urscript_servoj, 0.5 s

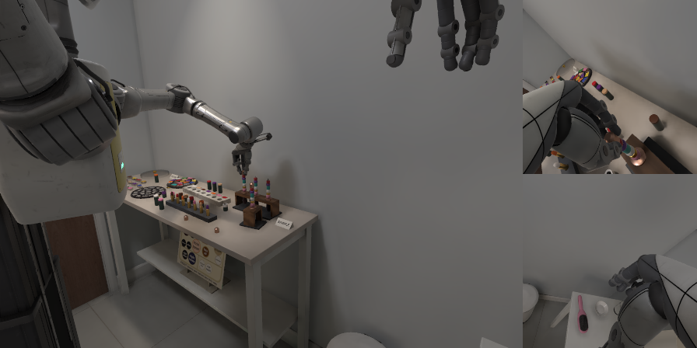R joints 26 126 -6 120 111 -58 34, 501 -454 1338, 0 0 -100, 100 0 0, 104, tips 9 -10 133, 25 112 135, 7 113 135, -11 113 131. L joints 72 69 -89 112 68 -101 156, 589 425 972, 0 0 -100, 11 -99 0, 7, tips 17 -40 133, 26 -63 135, 6 -64 134, -11 -43 68. Torso joints 787. Base. Camera 169 -697 1298, 39 88 -27, 91 -42 -2
servoj([0.4517, 2.1945, -0.1121, 2.1027, 1.9333, -1.0174, 0.5897]) # right
rq_move(0) # right
set_thumb([0.009, -0.010, 0.133]) # right
set_index([0.025, 0.112, 0.135]) # right
set_middle([0.007, 0.113, 0.135]) # right
set_ring([-0.011, 0.113, 0.131]) # right
servoj([1.2523, 1.2097, -1.5550, 1.9505, 1.1910, -1.7549, 2.7309]) # left
rq_move(237) # left
set_thumb([0.017, -0.040, 0.133]) # left
set_index([0.026, -0.063, 0.135]) # left
set_middle([0.006, -0.064, 0.134]) # left
set_ring([-0.011, -0.043, 0.068]) # left
set_torso([0.787])
set_base([0.000, 0.000, 0.0000])

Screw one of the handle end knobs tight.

servoj([0.4469, 2.1929, -0.1068, 2.1001, 1.9331, -1.0191, 0.5891]) # right
servoj([1.1821, 1.4693, -1.6810, 2.1603, 0.6228, -1.1643, 1.9674]) # left
rq_move(255) # left
set_thumb([0.017, -0.049, 0.130]) # left
set_index([0.024, -0.058, 0.133]) # left
set_middle([0.007, -0.059, 0.132]) # left
set_ring([-0.011, -0.045, 0.062]) # left
set_base([0.000, 0.000, -0.0003])
